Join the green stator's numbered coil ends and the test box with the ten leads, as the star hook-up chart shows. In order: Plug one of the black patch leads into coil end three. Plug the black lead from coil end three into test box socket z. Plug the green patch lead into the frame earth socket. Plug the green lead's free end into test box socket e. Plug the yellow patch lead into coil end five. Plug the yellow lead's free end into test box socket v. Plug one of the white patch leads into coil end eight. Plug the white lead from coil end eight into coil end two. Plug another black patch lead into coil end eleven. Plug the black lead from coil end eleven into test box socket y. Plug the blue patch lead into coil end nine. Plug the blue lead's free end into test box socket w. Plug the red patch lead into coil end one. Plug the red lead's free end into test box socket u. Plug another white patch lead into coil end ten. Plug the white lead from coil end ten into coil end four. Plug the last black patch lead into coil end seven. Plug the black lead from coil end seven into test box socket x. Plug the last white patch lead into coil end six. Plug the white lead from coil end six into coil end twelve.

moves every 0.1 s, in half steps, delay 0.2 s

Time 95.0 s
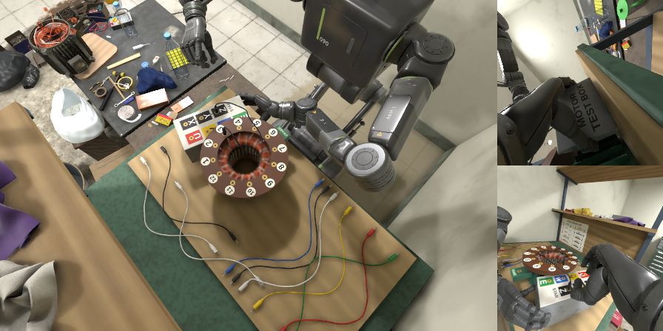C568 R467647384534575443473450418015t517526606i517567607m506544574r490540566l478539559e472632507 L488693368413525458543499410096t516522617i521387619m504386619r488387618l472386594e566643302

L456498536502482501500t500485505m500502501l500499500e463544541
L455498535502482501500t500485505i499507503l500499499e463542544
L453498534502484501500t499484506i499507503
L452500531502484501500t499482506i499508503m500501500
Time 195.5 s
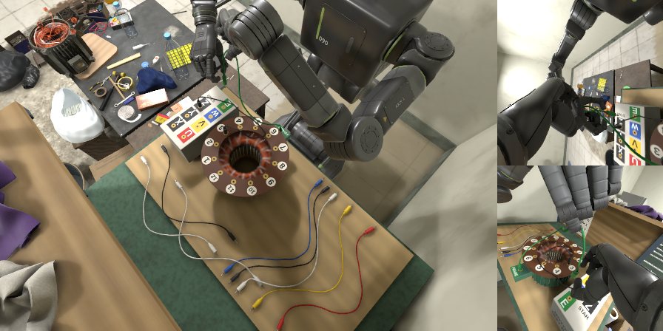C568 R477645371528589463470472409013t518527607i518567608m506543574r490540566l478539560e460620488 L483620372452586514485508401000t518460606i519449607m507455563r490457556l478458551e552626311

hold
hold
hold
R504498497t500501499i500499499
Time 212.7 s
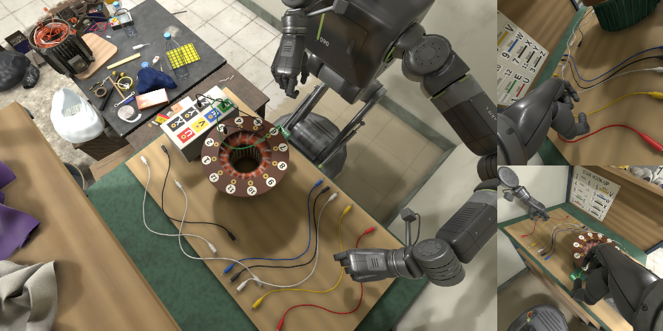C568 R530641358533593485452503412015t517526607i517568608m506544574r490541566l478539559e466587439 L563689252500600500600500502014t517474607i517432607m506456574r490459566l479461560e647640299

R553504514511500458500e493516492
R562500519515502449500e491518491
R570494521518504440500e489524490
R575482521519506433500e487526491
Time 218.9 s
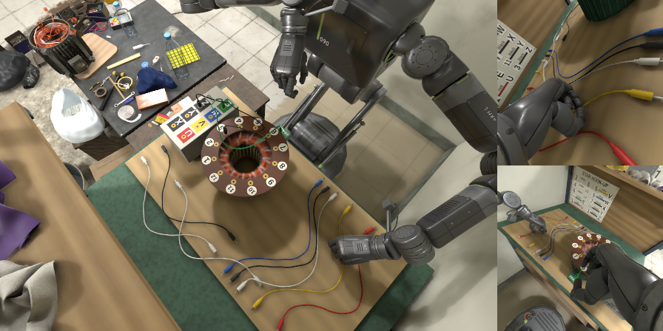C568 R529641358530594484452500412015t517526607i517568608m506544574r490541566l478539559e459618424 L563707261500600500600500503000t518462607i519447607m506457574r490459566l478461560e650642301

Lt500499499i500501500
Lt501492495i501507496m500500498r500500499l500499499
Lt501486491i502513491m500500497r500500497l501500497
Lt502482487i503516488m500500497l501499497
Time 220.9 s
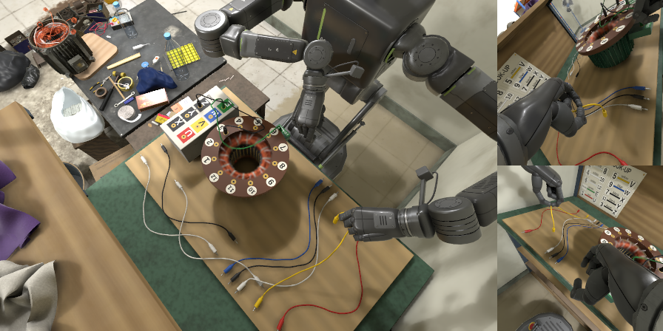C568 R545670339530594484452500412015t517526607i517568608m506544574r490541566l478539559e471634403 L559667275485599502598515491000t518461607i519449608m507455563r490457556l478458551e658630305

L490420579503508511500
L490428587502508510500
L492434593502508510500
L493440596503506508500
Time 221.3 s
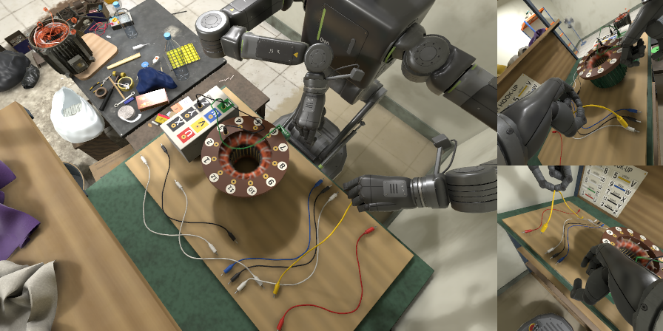C568 R546671338530594484452500412015t517526607i517568608m506544574r490541566l478539559e471634402 L557650290477597504596523486000t518461607i519449608m507455563r490457556l478458551e661627307

L492442597503506508500
L492444597501506507500
L493444596501506507500
L493442587503506508500
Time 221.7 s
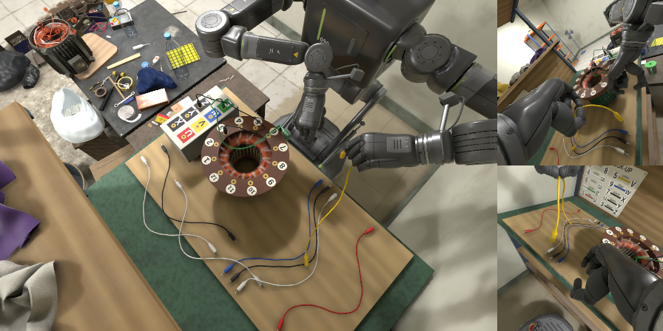C568 R546671338530594484452500412015t517526607i517568608m506544574r490541566l478539559e471634402 L556638309472596506594529481000t518461607i519449608m507455563r490457556l478458551e663624310

L492442571
L495440549503504504500e453526460
L495442527501502503500e446518460
L495448509e453508469
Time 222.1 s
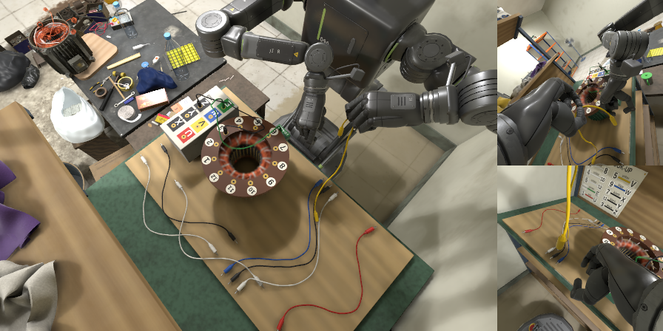C568 R546671338530594484452500412015t517526607i517568608m506544574r490541566l478539559e471634402 L555626325468594507592533479000t518461607i519449608m507455563r490457556l478458551e659627306

L496458503
L497466501
L499470502
L500470504
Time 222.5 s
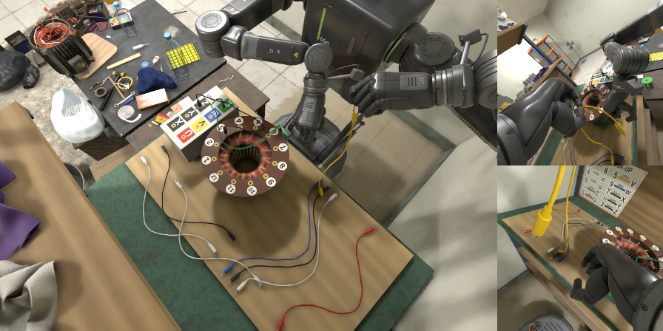C568 R546671338530594484452500412015t517526607i517568608m506544574r490541566l478539559e471634402 L554617327467594508592534478000t518461607i519449608m507455563r490457556l478458551e649629299

L500470504
L498470504
L499468502
L499456502
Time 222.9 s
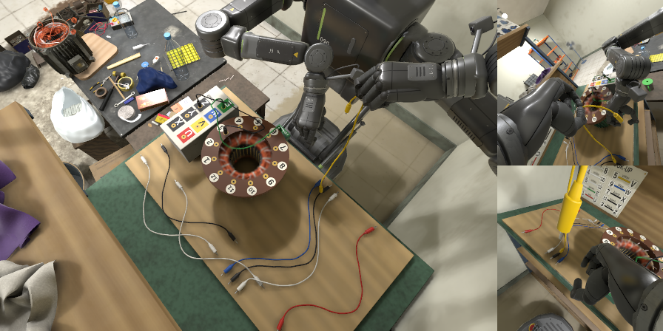C568 R546671338530594484452500412015t517526607i517568608m506544574r490541566l478539559e471634402 L554611327467594508591534478000t518461607i519449608m507455563r490457556l478458551e643629296

L499438502
L498422504
L496412503
L498412504
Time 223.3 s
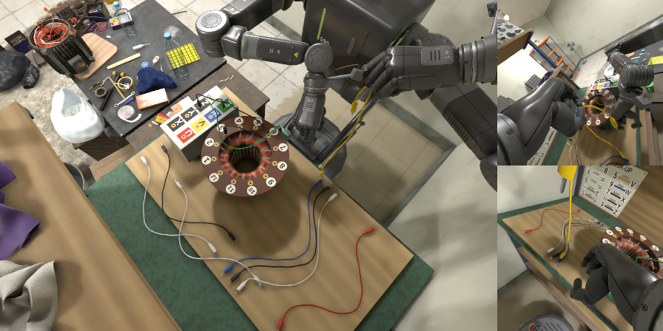C568 R546671338530594484452500412015t517526607i517568608m506544574r490541566l478539559e471634402 L554599327467594508592534478000t518461607i519449608m507455563r490457556l478458551e630624292

L500424504
R501498503 L500448504
hold
hold
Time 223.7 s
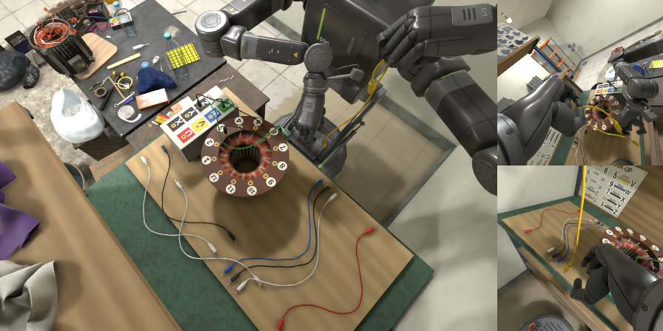C568 R545671338530594484452500412015t517526607i517568608m506544574r490541566l478539559e471634402 L554585327467594508592534478000t518461607i519449608m507455563r490457556l478458551e621616290

hold
L501498503
hold
hold
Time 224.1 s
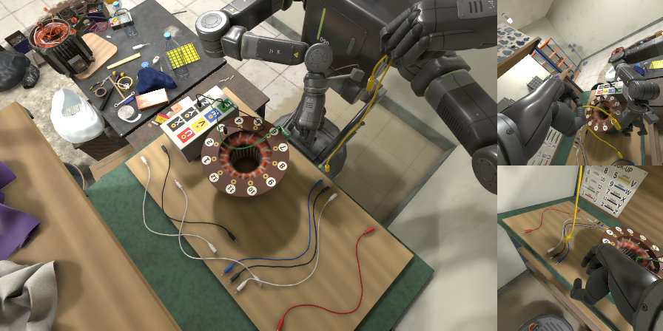C568 R546671338530594484452500412015t517526607i517568608m506544574r490541566l478539559e471634402 L554584327467594508592534478000t518461607i519449608m507455563r490457556l478458551e619614291

L500498504
hold
hold
hold
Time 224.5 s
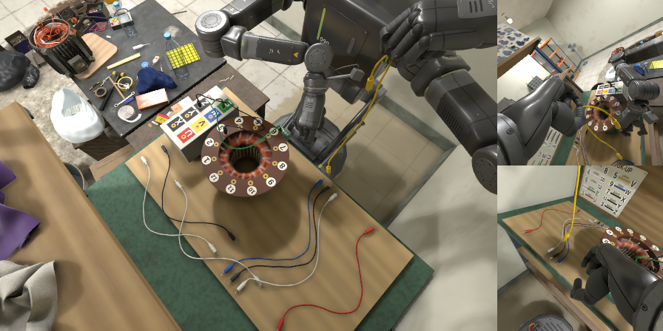C568 R546671338530594484452500412015t517526607i517568608m506544574r490541566l478539559e471634402 L554584327467594508592534478000t518461607i519449608m507455563r490457556l478458551e619614291

hold
hold
hold
hold
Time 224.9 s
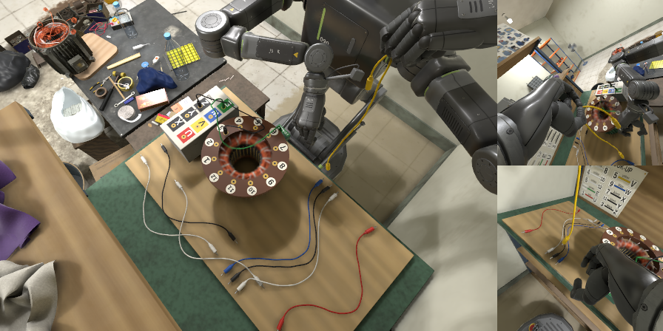C568 R546671338530594484452500412015t517526607i517568608m506544574r490541566l478539559e471634402 L554584327467594508592534478000t518461607i519449608m507455563r490457556l478458551e619614291

hold
hold
hold
hold
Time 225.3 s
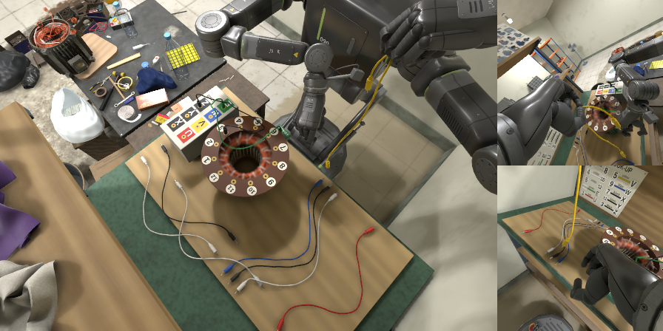C568 R546671338530594484452500412015t517526607i517568608m506544574r490541566l478539559e471634402 L554584327467594508592534478000t518461607i519449608m507455563r490457556l478458551e619614291

hold
hold
hold
hold
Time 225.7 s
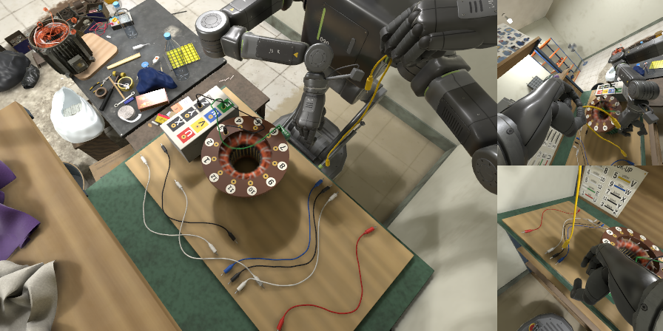C568 R546671338530594484452500412015t517526607i517568608m506544574r490541566l478539559e471634402 L554584327467594508592534478000t518461607i519449608m507455563r490457556l478458551e619614291

hold
hold
hold
hold
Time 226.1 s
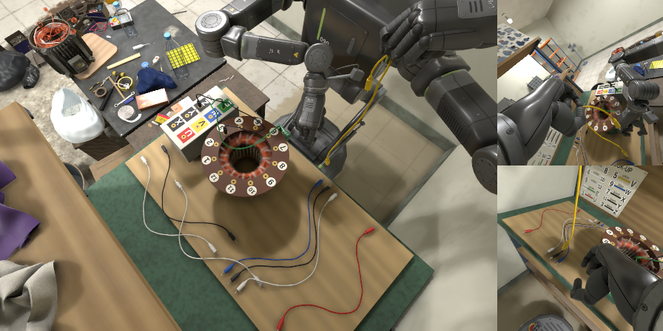C568 R546671338530594484452500412015t517526607i517568608m506544574r490541566l478539559e471634402 L554584327467594508592534478000t518461607i519449608m507455563r490457556l478458551e619614291

hold
hold
hold
hold
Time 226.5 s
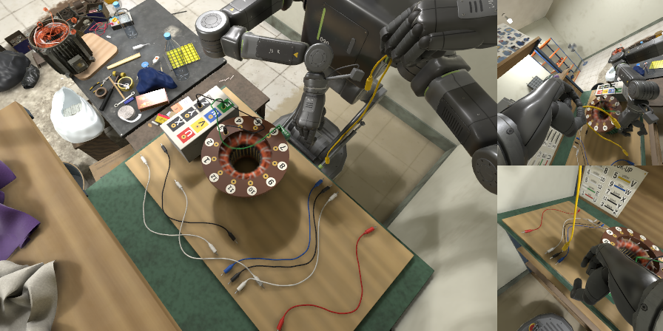C568 R546671338530594484452500412015t517526607i517568608m506544574r490541566l478539559e471634402 L554584327467594508592534478000t518461607i519449608m507455563r490457556l478458551e619614291

hold
hold
hold
hold
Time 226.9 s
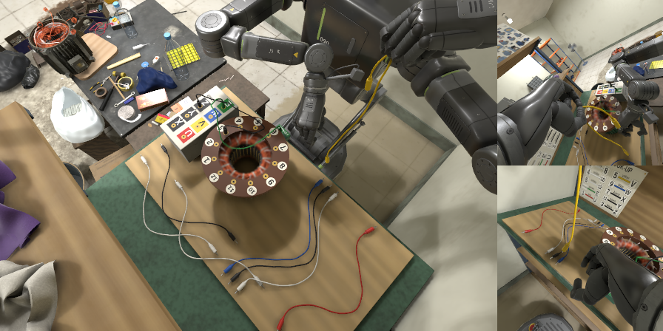C568 R546671338530594484452500412015t517526607i517568608m506544574r490541566l478539559e471634402 L554584327467594508592534478000t518461607i519449608m507455563r490457556l478458551e619614291

hold
hold
hold
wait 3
R495502475497496492500
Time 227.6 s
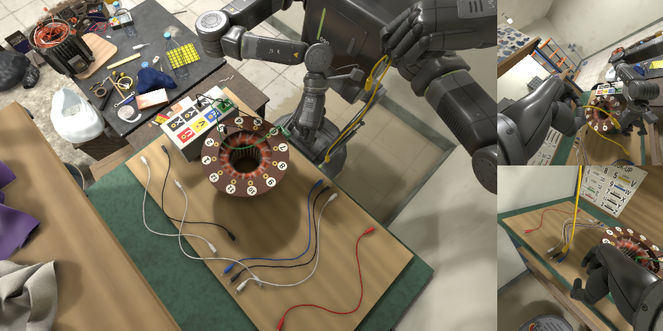C568 R546671338530594484452500412015t517526607i517568608m506544574r490541566l478539559e471634402 L554584327467594508592534478000t518461607i519449608m507455563r490457556l478458551e619614291

R488506449493490483500
R484510435493488478500
R486508441492488480500
R493502462
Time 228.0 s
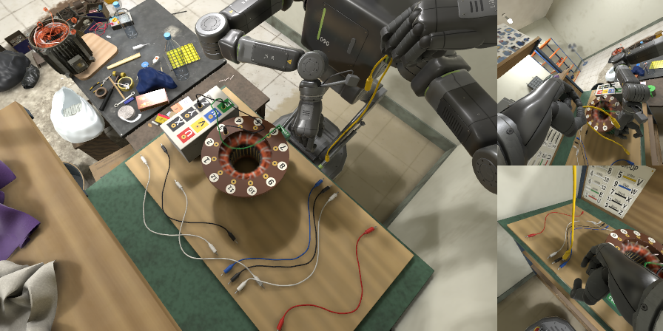C568 R545672331537591483456501410015t517526607i517568608m506544574r490541566l478539559e470637403 L554584327467594508592534478000t518461607i519449608m507455563r490457556l478458551e619614291

R498498487497498494500
hold
hold
hold
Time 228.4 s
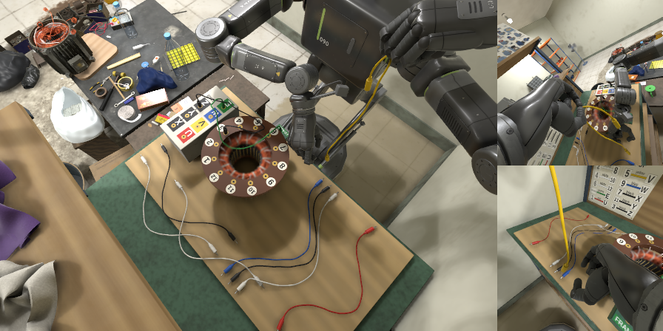C568 R544673324545588483460503408015t517526607i517568608m506544574r490541566l478539559e470641405 L554584327467594508592534478000t518461607i519449608m507455563r490457556l478458551e619614291

hold
R516498490502500501500
R532496478
R540492476t500503499i500497499m500500499
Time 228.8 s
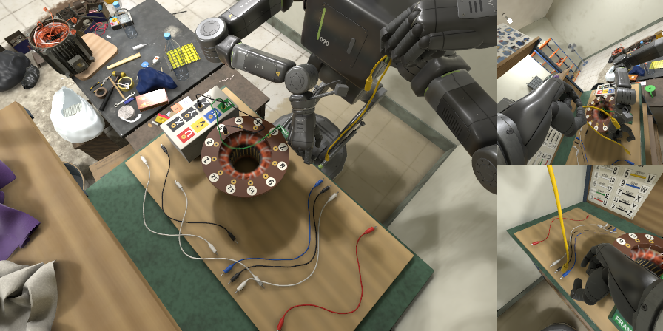C568 R544673325545587483460502408015t517526607i517568608m506544574r490541566l478539559e470642405 L554584327467594508592534478000t518461607i519449608m507455563r490457556l478458551e619614291

R533492484t500501500i500499500m500500499
R519492494500500500500t500504499i500497499r500500499
R506496501t500499500i500500501m500500501r500499500
Rt500499500m500500501
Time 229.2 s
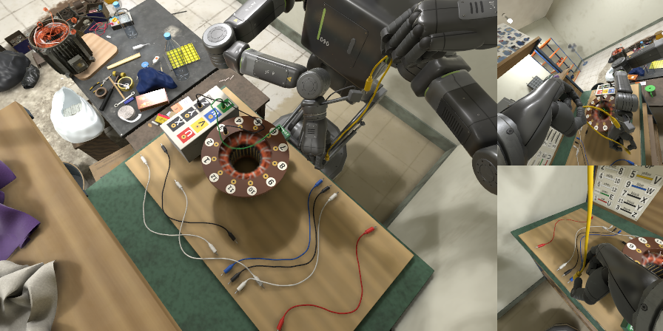C568 R551672320545588484460503408013t517528606i517566607m506544574r490541566l478539559e475641399 L554584327467594508592534478000t518461607i519449608m507455563r490457556l478458551e619614291

hold
hold
Ri500499499
R500496504t500502500i500497499
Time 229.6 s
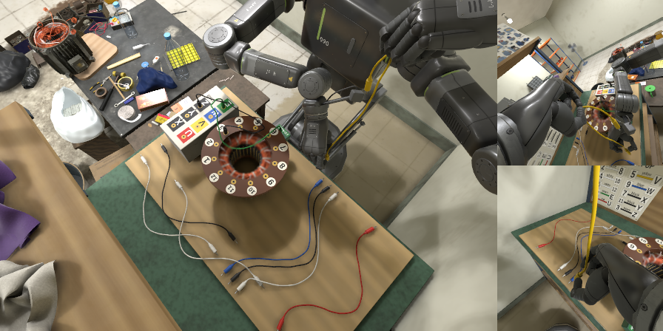C568 R551672320545588484460503408013t517527606i517566608m506544574r490540566l478539559e476641398 L554584327467594508592534478000t518461607i519449608m507455563r490457556l478458551e619614291

Rt500505500i500495500
hold
Ri501495500
Rt500502500i501495500
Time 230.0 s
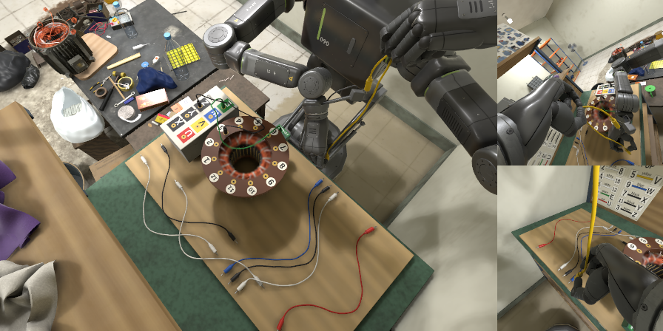C568 R551672320545588484460503408007t517531606i518562608m506544574r490540566l478539559e476641398 L554584327467594508592534478000t518461607i519449608m507455563r490457556l478458551e619614291

Rt500502500i501495500
Rt500502500i500495500
Rt500503500i500495500
Rt500503500i500495500
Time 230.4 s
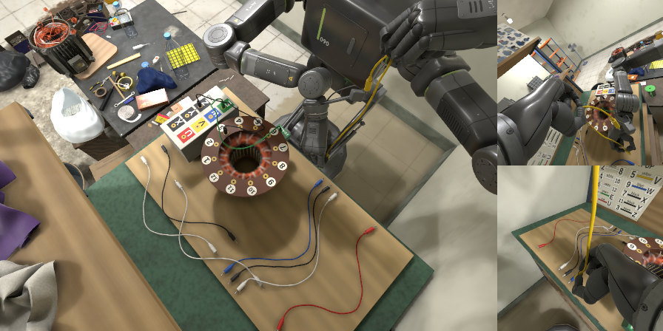C568 R551672320545588484460503408002t517533606i519557608m506544574r490540566l478539559e476641398 L554584327467594508592534478000t518461607i519449608m507455563r490457556l478458551e619614291

Rt501503498i501497497
Rt501509494i502491493m500500497r500501498l501500498
Rt502515490i503486489r500500497
Rt502517490i504485490m500500497l501501497
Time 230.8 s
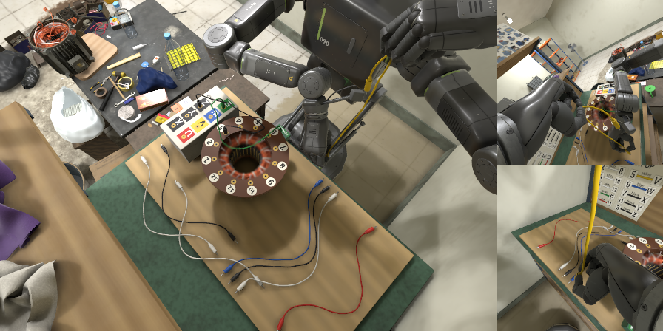C568 R551672320545588484460503408001t518533607i519556608m506544574r490540566l478539559e476641398 L554584327467594508592534478000t518461607i519449608m507455563r490457556l478458551e619614291

Rt502518489i504483489m500500497r500500497
Rm500500497r500500497l501500498
Rm500500497r500500497l500500498
Rm500500497r500500497l500500498
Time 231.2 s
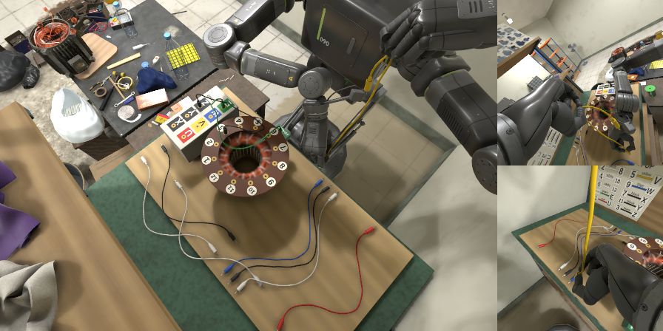C568 R551672320545588484460503408001t518534607i519556608m506544570r490540562l479540556e476641398 L554584327467594508592534478000t518461607i519449608m507455563r490457556l478458551e619614291

R500494504e499488497 L498500504500498500500
R495470506501500503500m500500497r500501497l500501498 L487510502505490498500e509506500
R489440508502502505500 L476522503510482498500e513510500
R486410509502504505500m500500497l500501498 L469528504513476498500e513510500
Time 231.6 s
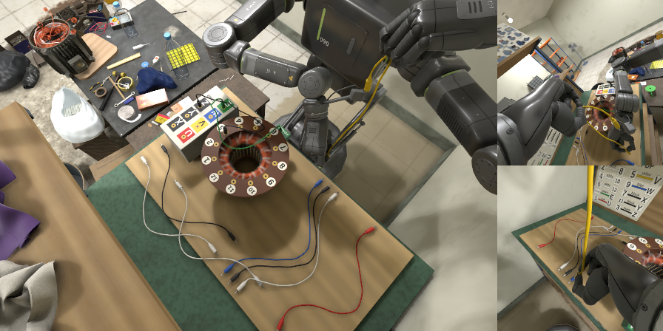C568 R551670321544588484460503408001t518534607i519556609m507544566r490540559l478540553e475638398 L553585327467594508592534481000t518461607i519449608m507455563r490457556l478458551e620614291

R485396512502504505500 L465532502513474498500
R470394518503506506500m500501498r500501499 L464532504513472498500
R455408526503506506500 L464532504513472498500
R431436536503506506500 L462534503513474498500
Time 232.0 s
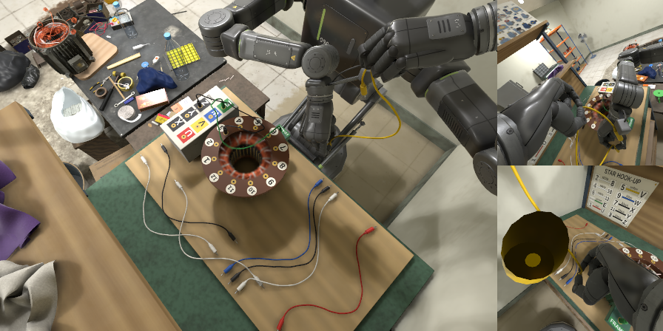C568 R547651322540590484457503410001t518534607i519555609m507544563r490541557l478541552e475626398 L546592327467594511594533501000t518461607i519449608m507455563r490457556l478458551e621616290

R413466545503504506500r500501499 L462534503513474498500
R402486550503504506500 L462532503513472498500
R402494550503504506500e450500578 L465532502513472498500
R399498551503506508500 L465532502513472498500
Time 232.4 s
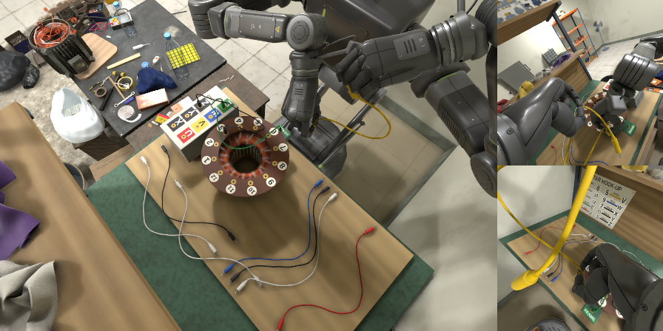C568 R530642330536592485454503411002t518534607i519555609m507545563r490542556l478541551e466621409 L539599327467593513593530522000t518461607i519449608m507455563r490457556l478458551e620617290

R402498550503506508500 L465532502513474498500
R402502548503506506500 L465532502513474498500
R406512546503506506500 L465532502513472498500
R430542535505506507500 L465532502513472498500
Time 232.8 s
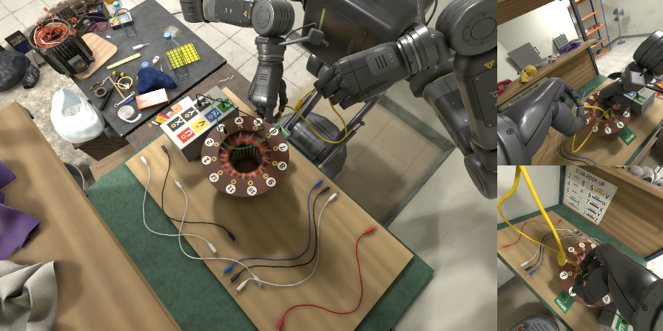C568 R512642339531594485450502413002t518534607i519555609m507545563r490542556l478541551e459622422 L532605326466593515588526540000t518461607i519449608m507455563r490457556l478458551e617617290

R460572524504504509500 L467532503512474499500
R485582510e494538520 L469530504512476499500
R498566504501502503500e498530512 L472526501510478498500
R502538501 L483516502505484498500
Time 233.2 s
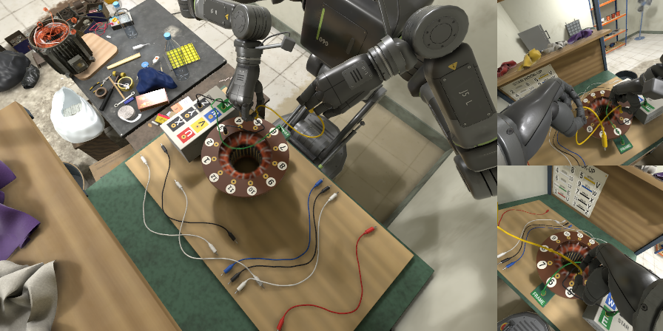C568 R499653345526596487447502415002t518534607i519555609m507545563r490542556l478541551e455628434 L525612326464592517579521558000t518461607i519449608m507455563r490457556l478458551e612617289

hold
R503500504
hold
hold
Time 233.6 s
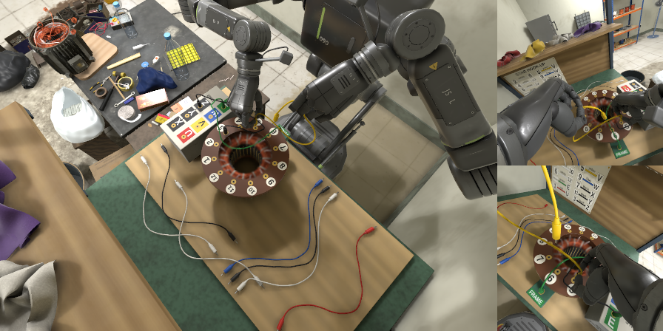C568 R499660345525596487447502415002t518534607i519555609m507545563r490542556l478541551e455632435 L522615326463591517573518566000t518461607i519449608m507455563r490457556l478458551e608617289

R499498502
hold
hold
hold
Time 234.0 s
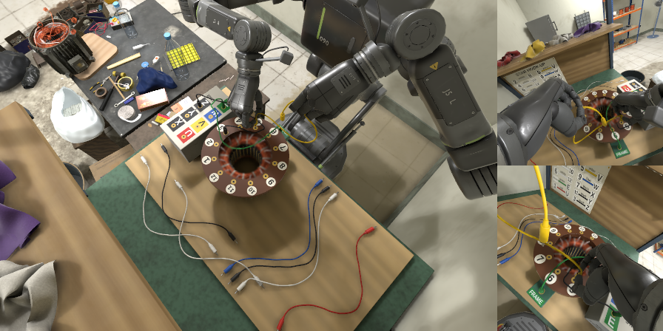C568 R499660345525596487447502415002t518534607i519555609m507545563r490542556l478541551e455632435 L522615326463591517574518565000t518461607i519449608m507455563r490457556l478458551e608617289

hold
hold
hold
hold
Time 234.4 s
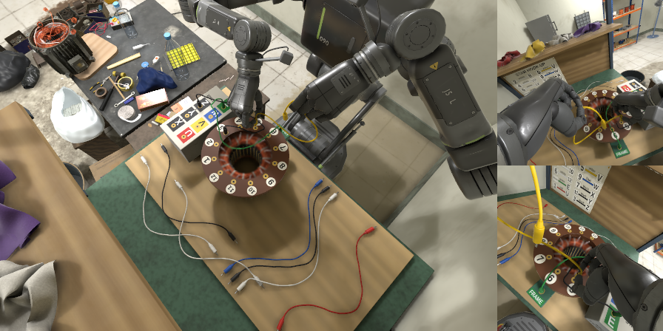C568 R499660345525596487447502416002t518534607i519555609m507545563r490542556l478541551e455632435 L522615326463591517574518565000t518461607i519449608m507455563r490457556l478458551e608617289

hold
hold
hold
hold
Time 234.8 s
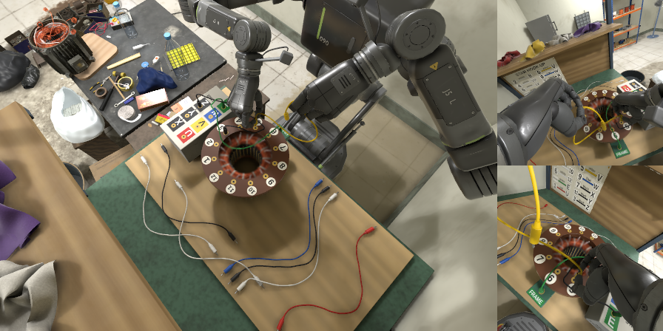C568 R499660345525596487447502416002t518534607i519555609m507545563r490542556l478541551e455632435 L522615326463591517574518565000t518461607i519449608m507455563r490457556l478458551e608617289

hold
R500506500501500498500
R500514500502500496500
R501518503
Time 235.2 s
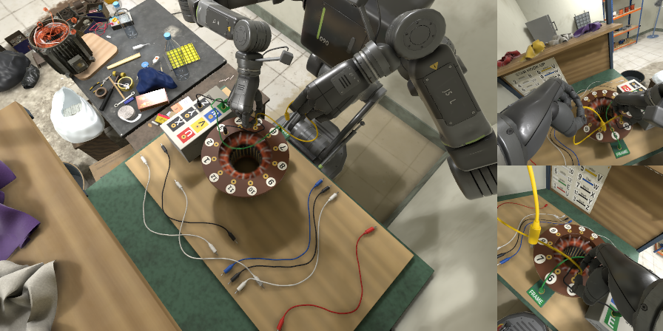C568 R499660345525596487447503416002t518534607i519555609m507545563r490542556l478541551e455632435 L522615326463591517574518565000t518461607i519449608m507455563r490457556l478458551e608617289

R501516503t501518489r500501500
R501510503500500500500
hold
hold
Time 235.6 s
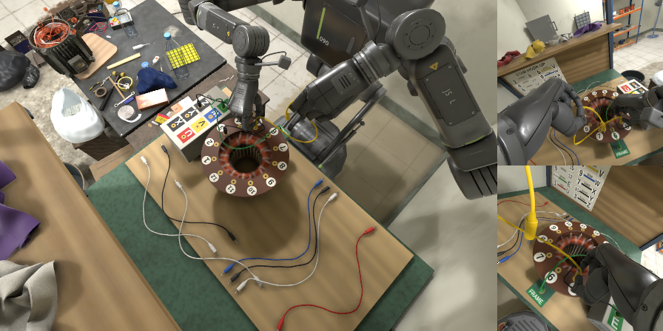C568 R499663345527596487447504416001t518534607i519555608m507545563r490543556l478541551e455634436 L522615326463591517574518565000t518461607i519449608m507455563r490457556l478458551e608617289

hold
L499498502
R501506503t503525483i506477482
R501512503t503528480i506475479
R500516504
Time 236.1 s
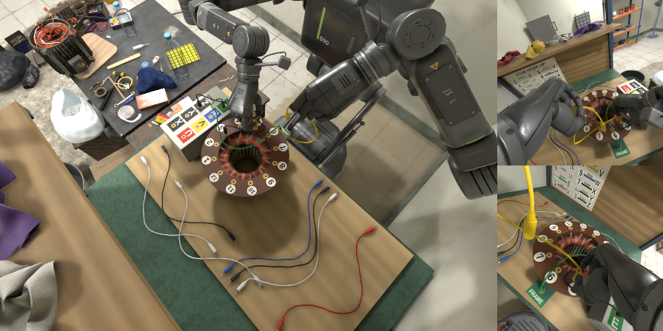C568 R499663345527596488447504416001t518534607i519555608m507545563r490543556l478541551e455634436 L522615326463591517574518565000t518461607i519449608m507455563r490457556l478458551e608617289

R502520505
R502520505
R502526505i506474479
R502528505
